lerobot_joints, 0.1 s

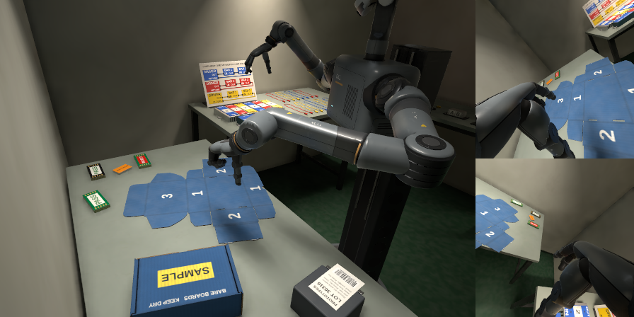R joints -29 61 66 132 87 -95 10, 344 -499 366, 0 0 -100, 100 0 0, 90, tips 17 -13 122, 29 106 123, 6 82 121, -16 89 122. L joints 34 76 -34 116 89 -48 -11, 574 204 209, 9 -12 -99, -62 77 -15, 71, tips 17 13 122, 29 -105 124, 6 -44 75, -13 -40 67. Torso joints 660. Base. Camera 643 953 644, -13 -88 -46, -99 13 3
{"right_j1.pos": -29.2, "right_j2.pos": 61.0, "right_j3.pos": 66.2, "right_j4.pos": 131.5, "right_j5.pos": 86.6, "right_j6.pos": -95.3, "right_j7.pos": 9.8, "right_grip.pos": 94, "right_thumb_x.pos": 16.8, "right_thumb_y.pos": -12.7, "right_thumb_z.pos": 121.9, "right_index_x.pos": 29.1, "right_index_y.pos": 106.0, "right_index_z.pos": 123.5, "right_middle_x.pos": 5.6, "right_middle_y.pos": 81.6, "right_middle_z.pos": 120.8, "right_ring_x.pos": -16.3, "right_ring_y.pos": 88.6, "right_ring_z.pos": 121.6, "left_j1.pos": 33.9, "left_j2.pos": 75.6, "left_j3.pos": -33.6, "left_j4.pos": 116.2, "left_j5.pos": 88.8, "left_j6.pos": -48.4, "left_j7.pos": -10.7, "left_grip.pos": 74, "left_thumb_x.pos": 16.9, "left_thumb_y.pos": 13.0, "left_thumb_z.pos": 121.8, "left_index_x.pos": 29.0, "left_index_y.pos": -104.9, "left_index_z.pos": 123.5, "left_middle_x.pos": 5.6, "left_middle_y.pos": -43.7, "left_middle_z.pos": 75.3, "left_ring_x.pos": -13.1, "left_ring_y.pos": -40.1, "left_ring_z.pos": 66.7, "t1.pos": 659.5, "forward.pos": 0.0, "left.pos": 0.0, "turn_left.pos": 0.0}

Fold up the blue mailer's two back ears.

{"right_j1.pos": -29.2, "right_j2.pos": 61.0, "right_j3.pos": 66.2, "right_j4.pos": 131.5, "right_j5.pos": 86.6, "right_j6.pos": -95.3, "right_j7.pos": 9.8, "right_grip.pos": 74, "right_thumb_x.pos": 16.8, "right_thumb_y.pos": -12.7, "right_thumb_z.pos": 121.9, "right_index_x.pos": 29.1, "right_index_y.pos": 105.0, "right_index_z.pos": 123.5, "right_middle_x.pos": 5.6, "right_middle_y.pos": 43.6, "right_middle_z.pos": 76.8, "right_ring_x.pos": -13.3, "right_ring_y.pos": 39.7, "right_ring_z.pos": 73.6, "left_j1.pos": 33.9, "left_j2.pos": 75.6, "left_j3.pos": -33.6, "left_j4.pos": 116.2, "left_j5.pos": 88.8, "left_j6.pos": -48.4, "left_j7.pos": -10.7, "left_grip.pos": 74, "left_thumb_x.pos": 16.8, "left_thumb_y.pos": 12.6, "left_thumb_z.pos": 122.0, "left_index_x.pos": 29.1, "left_index_y.pos": -105.0, "left_index_z.pos": 123.5, "left_middle_x.pos": 5.6, "left_middle_y.pos": -43.6, "left_middle_z.pos": 75.5, "left_ring_x.pos": -13.0, "left_ring_y.pos": -40.0, "left_ring_z.pos": 66.4, "t1.pos": 659.6, "forward.pos": -0.1, "left.pos": 0.0, "turn_left.pos": 0.0}
